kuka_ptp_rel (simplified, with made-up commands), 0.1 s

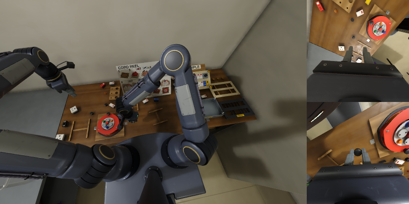R joints -28 58 29 109 -54 49 -65, 293 98 926, 0 -1 -100, 33 94 -1, 23. L joints 36 17 27 89 -28 74 -68, 441 382 1117, 0 0 -100, -91 -42 0, 31. Torso joints 592. Base. Camera 38 -9 1589, 49 -8 -87, -16 -99 0

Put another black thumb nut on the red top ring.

R: PTP_REL {A1 -1.72, A2 2.46, A3 1.10, A4 -3.94, A5 0.24, A6 1.97, A7 -3.62}
R: GRIP(11.4)
